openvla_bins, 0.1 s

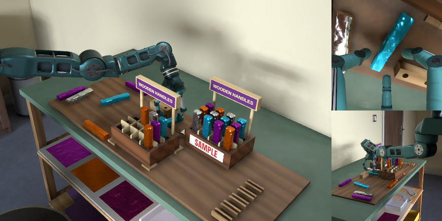R 25 7 1409, -2 84 54, -62 -44 65, 64, tips 0 -41 152, 35 20 152, -35 20 152. Base. Camera 834, 2 -84 -55

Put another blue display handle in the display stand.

127 134 131 128 128 128 111 128 128 128 128 128 128 128 128 128 128 128 128
